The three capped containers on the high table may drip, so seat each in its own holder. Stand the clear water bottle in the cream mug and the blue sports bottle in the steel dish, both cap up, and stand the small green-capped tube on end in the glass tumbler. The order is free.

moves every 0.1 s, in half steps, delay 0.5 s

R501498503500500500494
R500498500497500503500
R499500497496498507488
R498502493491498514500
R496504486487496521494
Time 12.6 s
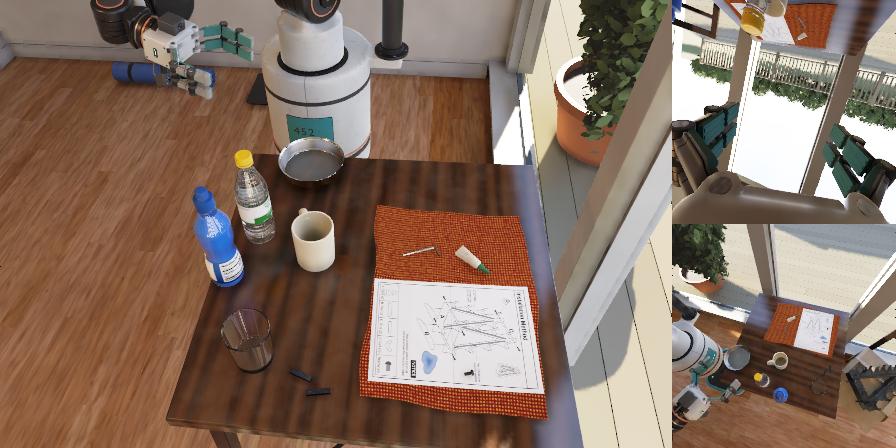C548 R449629462588518456544502590120e458545551

R495506482484494524500
R492508479481494527493
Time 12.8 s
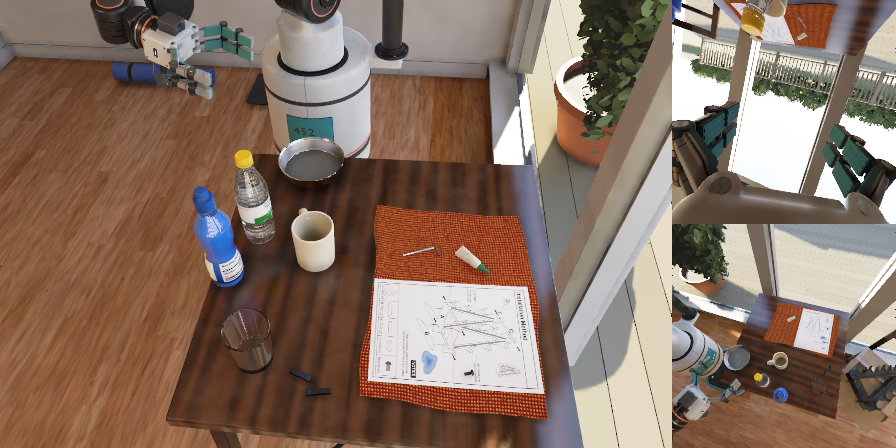C548 R449629462588518456544503590117e458545551

R490508478480494529500
R492508479480492529500
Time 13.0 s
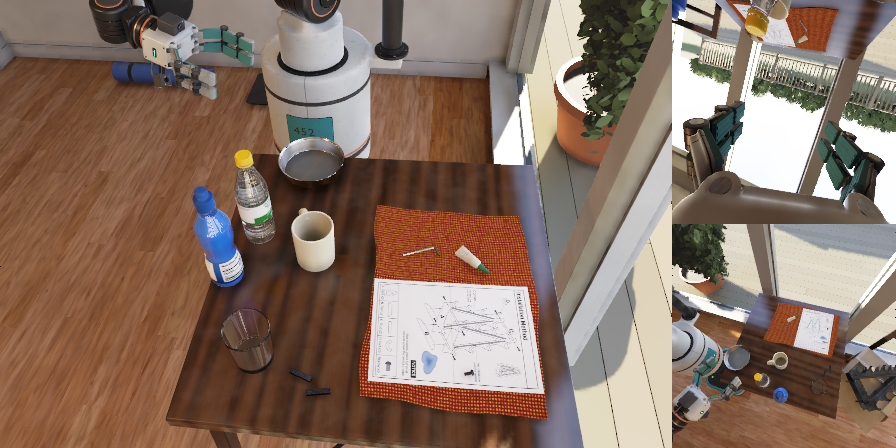C548 R449630462588521457543506590108e458545551

R492506479482492530500
R492506479482490530500
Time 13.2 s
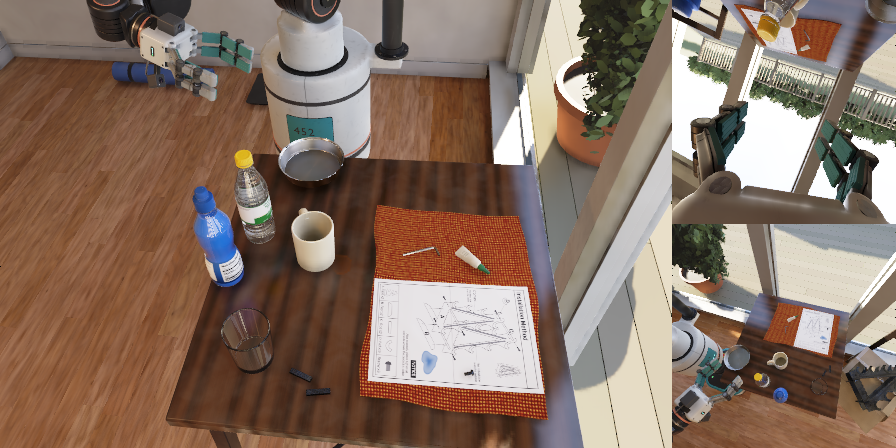C548 R448631459586527457539518590103e459544551

R494508481482488530500
R494508481482490530500
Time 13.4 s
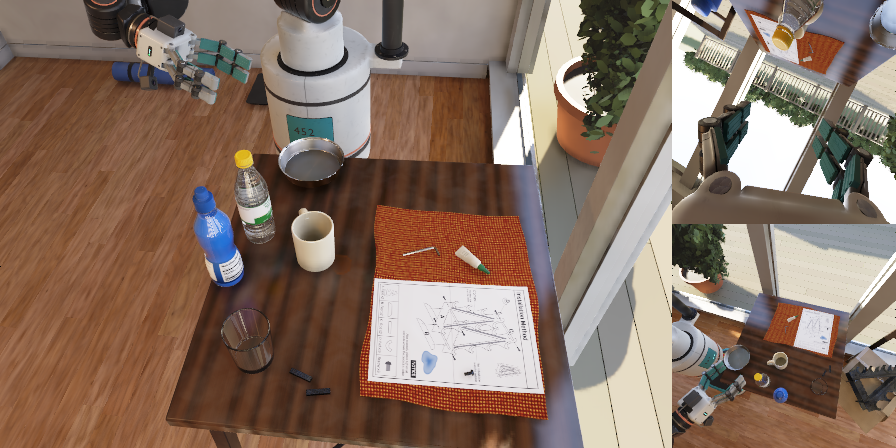C548 R447632457585531457536527590096e460544551

R495506482482488530500
R495504482484488530500
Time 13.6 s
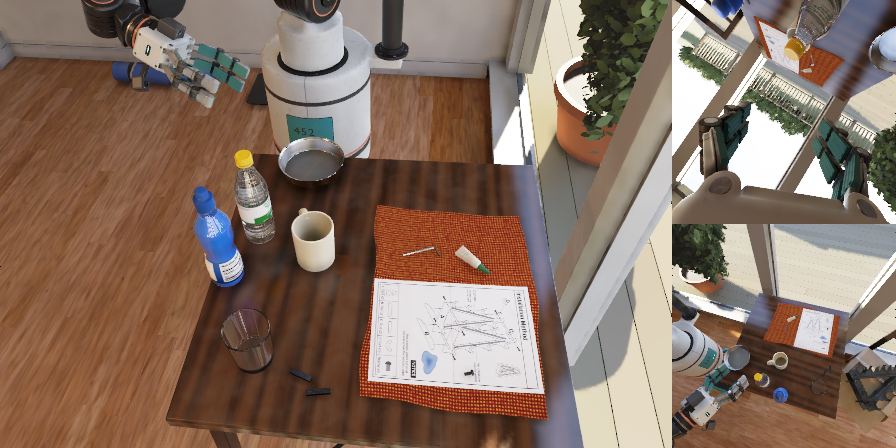C548 R446633453581539457527539588096e461544552

R494506481484486529500
R495506482484484529500
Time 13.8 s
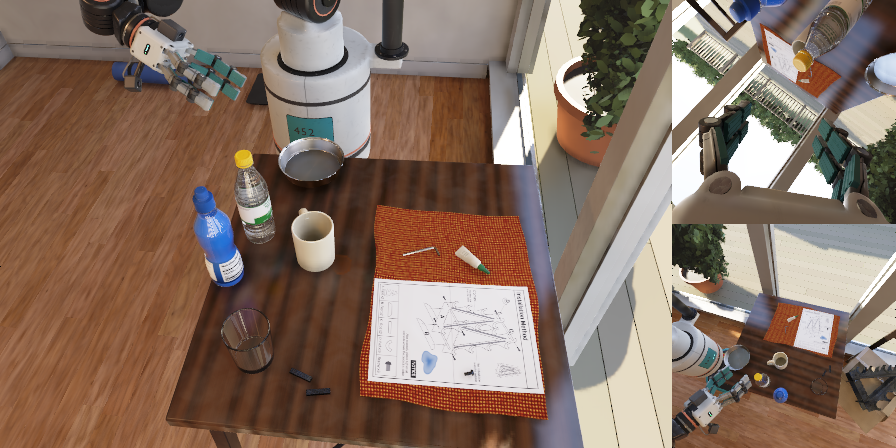C548 R445634451579545458518548586096e462544552

R494508481484486529500
R495508482486484529500
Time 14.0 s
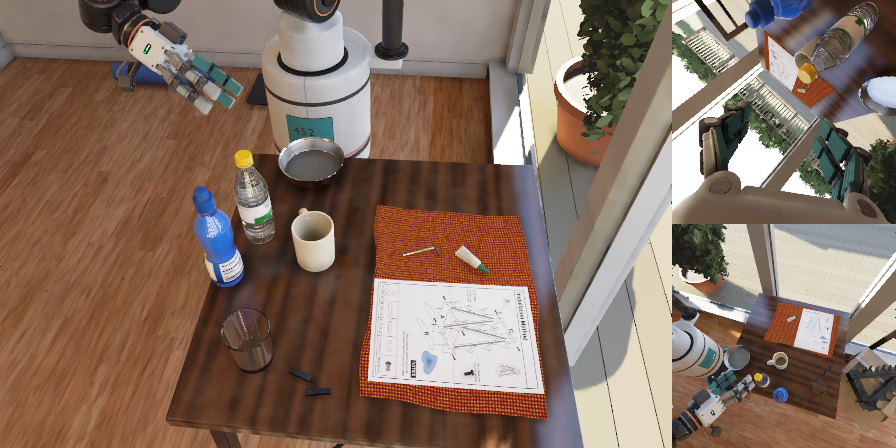C548 R444635448575551458508556583096e463544552

R494508479486482529500
R492508479486482529500
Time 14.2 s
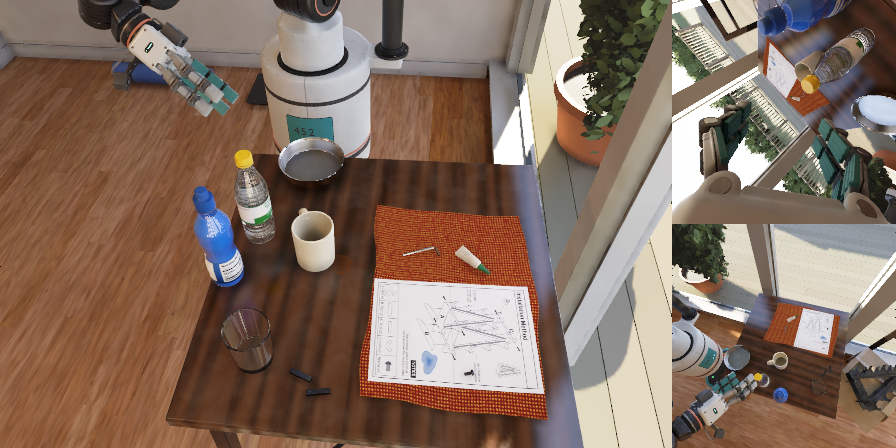C548 R444636447572556459500560580096e463544553

R492508479489482528500
R492508479489480528500
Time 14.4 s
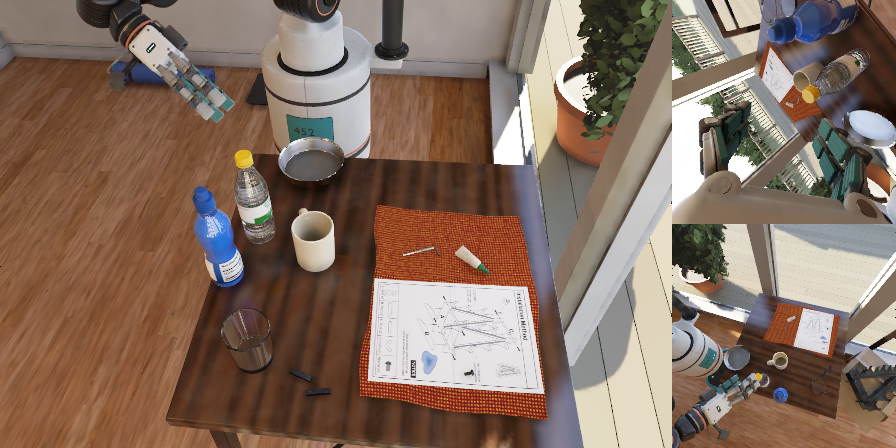C548 R443637444569561460488564576096e464544552

R491510476489480528500
R489512475491480527500
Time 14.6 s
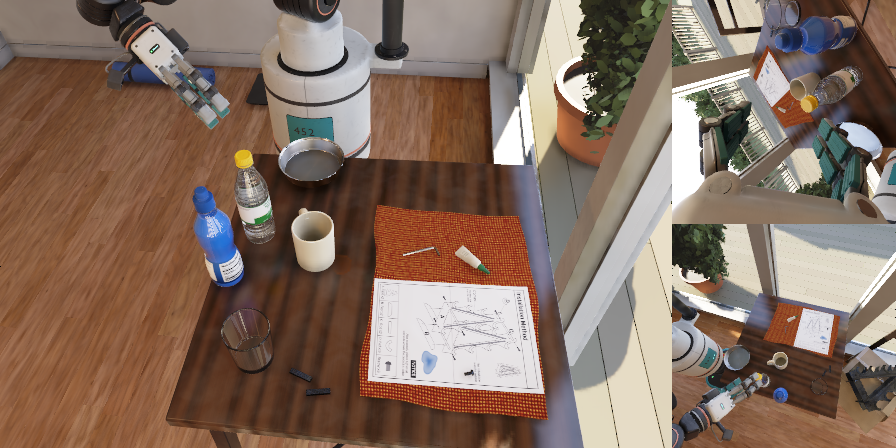C548 R442639441563567461472566569096e465544552

R490512473491478527500
R488510473491476527500
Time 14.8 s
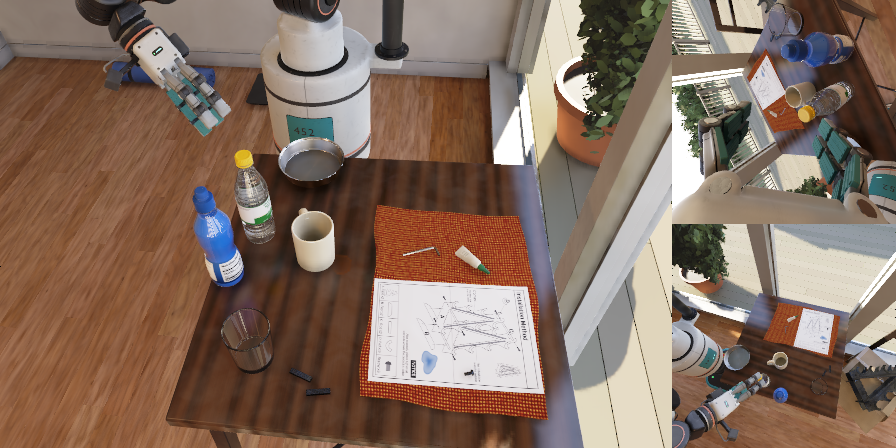C548 R441640438558572462460566564096e465544551

R487510475493476527500
R487510477494476525500
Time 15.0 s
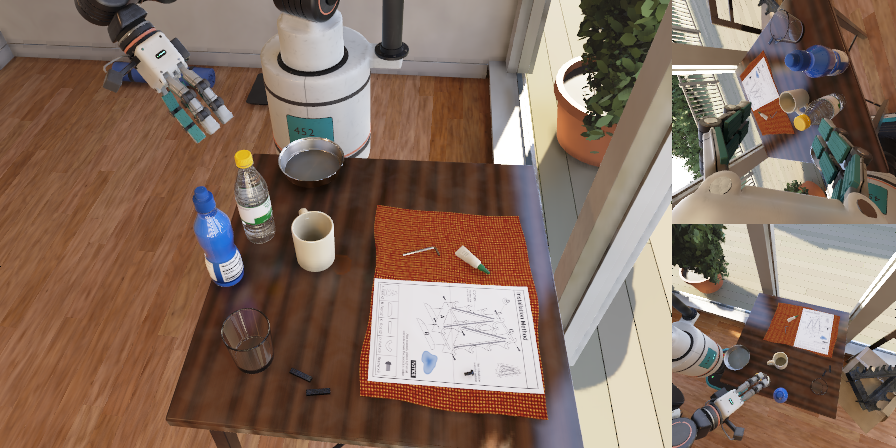C548 R440641435553576464448564557096e465544550

R490510478494476525500
R490508480494476525500
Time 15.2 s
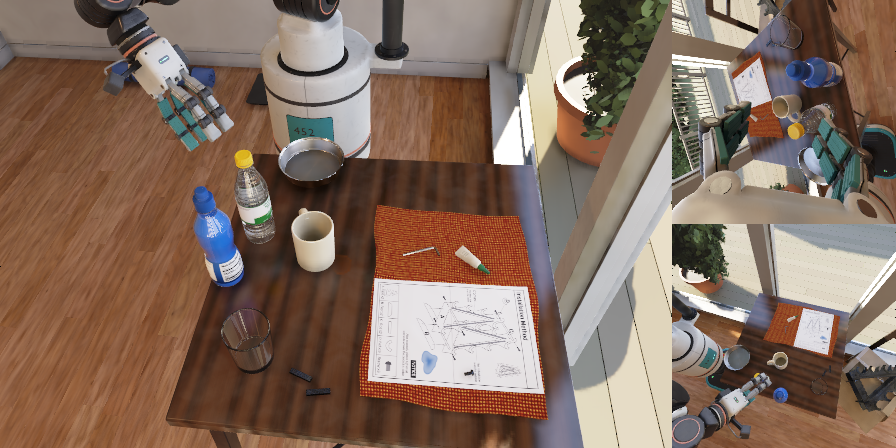C548 R439643433550579465440561552096e465544549

R492506485494476525500
R494506487494474525500
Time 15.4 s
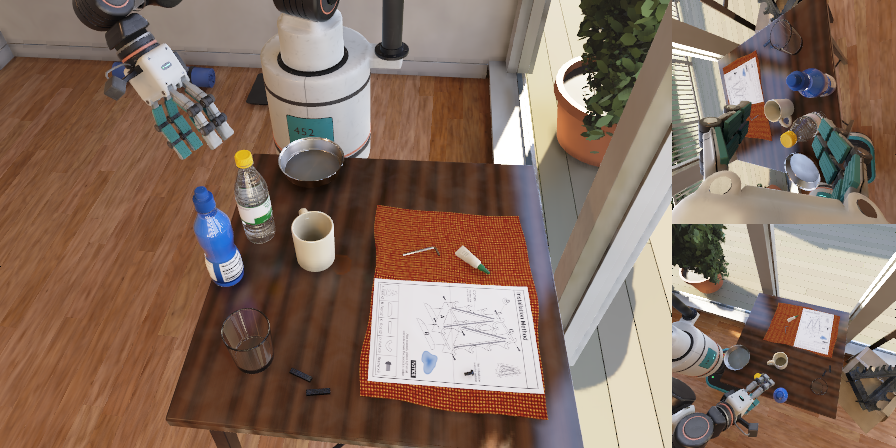C548 R438644430545583467429555544096e464545547

R495504490496476526500
R498500493496476526500
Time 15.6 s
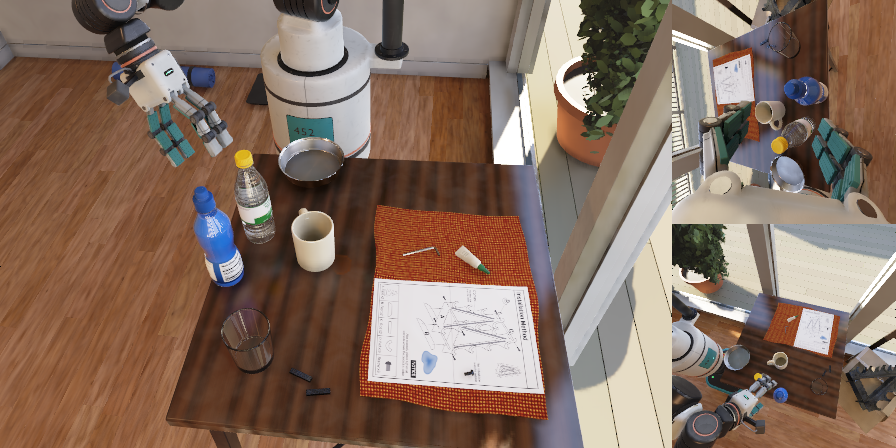C548 R437646427540587469420549535096e464545544

R501498498493476527500
R503498503493476527500
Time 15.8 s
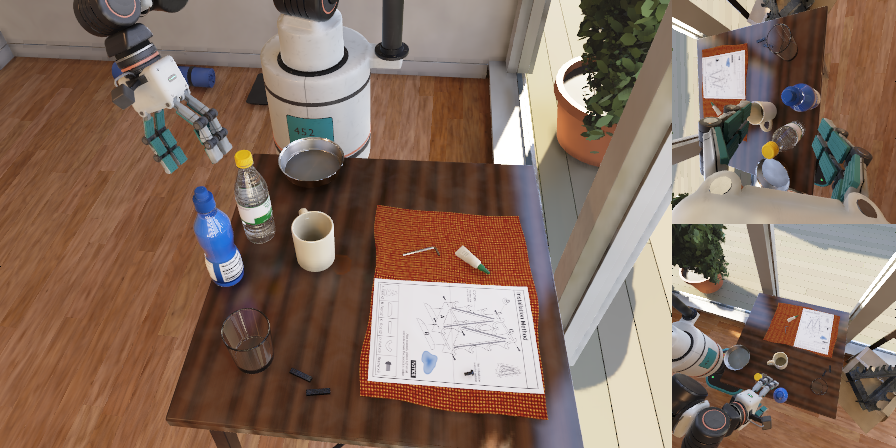C548 R435647424534589471413541526096e464546543

R504498506496478526500
R507500504496480524500
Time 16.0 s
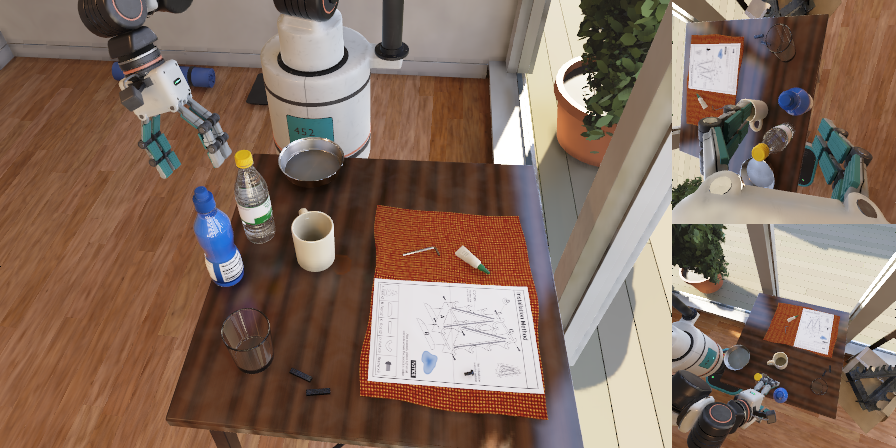C548 R435648423528592472407533516096e464546542

R507502504498486518500
R505504504498490512500
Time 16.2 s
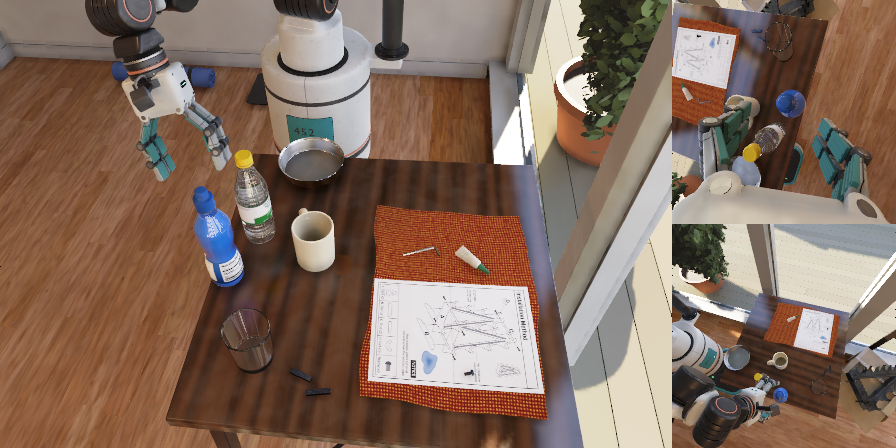C548 R434648422521594472403523506096e465546542

R501504503498494506500
R499500502499498502500
